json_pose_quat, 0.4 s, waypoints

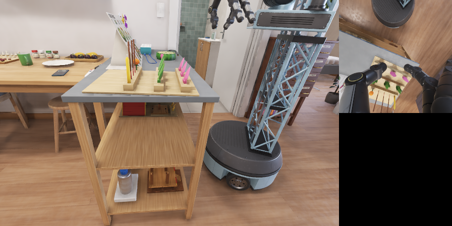R 320 401 1093, 0 1 -100, -71 70 1, 45, tips 0 -35 176, 30 125 157, 0 33 178, -30 125 157. Base. Camera 280 1189 1072, 26 -84 -48, -95 -32 5
{"arm": {"position": [0.320, 0.401, 1.093], "rotation": [0.001, -0.385, 0.923, 0.004], "gripper": 0.045, "thumb": [0.000, -0.035, 0.176], "index": [0.030, 0.125, 0.157], "middle": [0.000, 0.033, 0.178], "ring": [-0.030, 0.125, 0.157]}, "base": [0.000, 0.000, 0.000]}

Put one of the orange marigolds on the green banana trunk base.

{"arm": {"position": [0.292, 0.418, 1.096], "rotation": [-0.004, -0.407, 0.913, 0.003], "thumb": [0.000, -0.036, 0.176]}, "base": [-0.001, 0.000, 0.000]}
